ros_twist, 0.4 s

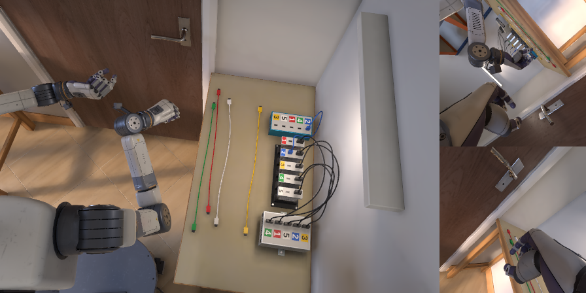R 546 -349 882, 16 -33 -93, 67 -66 35, 11, tips 15 28 124, 15 65 125, 6 43 74, -10 40 66, -22 39 60. L 634 -149 1024, 73 -67 11, 67 74 1, 11, tips 15 -29 124, 15 -65 126, 6 -43 74, -10 -40 66, -22 -39 59. Base. Camera -75 -458 2000, 40 -6 -91, -5 -100 4

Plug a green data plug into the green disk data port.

right_twist: {linear: {x: 0.000, y: -0.001, z: 0.108}, angular: {x: 0.00, y: 0.00, z: 0.00}}
right_gripper: {position: 0.011}
right_thumb: {thumb_x: 0.000, thumb_y: 0.000, thumb_z: 0.000}
right_index: {index_x: 0.000, index_y: 0.000, index_z: 0.000}
right_middle: {middle_x: 0.000, middle_y: 0.000, middle_z: 0.000}
right_ring: {ring_x: 0.000, ring_y: 0.000, ring_z: 0.000}
right_little: {little_x: 0.000, little_y: 0.000, little_z: 0.000}
left_twist: {linear: {x: -0.001, y: 0.000, z: 0.105}, angular: {x: 0.00, y: 0.00, z: 0.00}}
left_gripper: {position: 0.010}
left_thumb: {thumb_x: 0.000, thumb_y: 0.000, thumb_z: 0.000}
left_index: {index_x: 0.000, index_y: 0.000, index_z: 0.000}
left_middle: {middle_x: 0.000, middle_y: 0.000, middle_z: 0.000}
left_ring: {ring_x: 0.000, ring_y: 0.000, ring_z: 0.000}
left_little: {little_x: 0.000, little_y: 0.000, little_z: 0.000}
cmd_vel: {linear: {x: 0.000, y: 0.000}, angular: {z: 0.000}}
